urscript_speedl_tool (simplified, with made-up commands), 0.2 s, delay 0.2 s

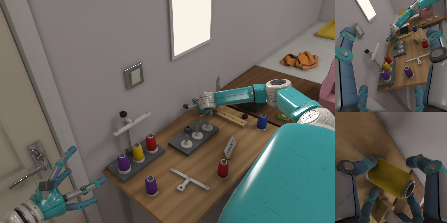R 130 781 1124, -3 68 73, 68 -53 51, 64, tips 0 -39 124, 38 0 123, 0 39 123, -39 0 123. L -235 496 442, 57 11 82, 79 -33 -51, 126, tips 0 73 123, 73 0 123, 0 -73 123, -73 0 123. Base. Camera 821, -3 58 82, 100 5 0

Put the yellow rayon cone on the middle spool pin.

right: speedl(in_tool([0.000, 0.000, 0.000, 0.00, 0.00, 0.00]), a=5)
right: rq_move(148)
right: set_thumb([0.000, 0.005, 0.000])
right: set_index([-0.005, 0.000, 0.000])
right: set_middle([0.000, 0.000, 0.000])
right: set_ring([0.005, 0.000, 0.000])
left: speedl(in_tool([0.000, 0.000, 0.000, 0.00, 0.00, 0.00]), a=5)
left: rq_move(0)
left: set_thumb([0.000, 0.000, 0.000])
left: set_index([0.000, 0.000, 0.000])
left: set_middle([0.000, 0.000, 0.000])
left: set_ring([0.000, 0.000, 0.000])
set_base([0.000, 0.000, 0.00])
